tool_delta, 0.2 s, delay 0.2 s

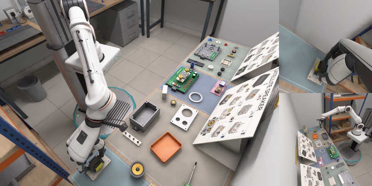R -224 691 247, 0 100 -1, -64 0 -77, 32, tips 22 30 177, 22 103 178, 9 64 89, -15 61 79, -31 60 72. Camera 1609, -4 75 66, 100 5 0

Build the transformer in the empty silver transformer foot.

R500493447500500500508t500493500i500507500m500499503r500499503l501499502
